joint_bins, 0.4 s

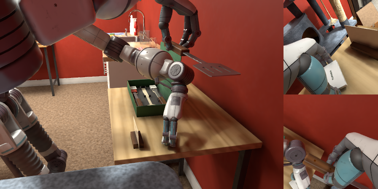R joints 74 67 -46 128 61 -87 52, 600 -294 392, 0 0 -100, 100 1 0, 22, tips 22 33 153, 30 75 155, 6 77 153. L joints 70 5 -76 70 86 -66 -58, 605 -260 31, 0 -1 -100, 38 92 -1, 74, tips 21 -8 153, 30 -102 155, 6 -103 154. Torso joints 536. Base. Camera 378 -942 502, 15 91 -38, 99 -17 -1

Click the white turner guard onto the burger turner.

128 128 128 127 129 129 126 15 128 128 128 128 128 128 128 128 128 137 132 130 143 131 121 144 127 128 128 128 128 128 128 128 128 128 128 128 128 128
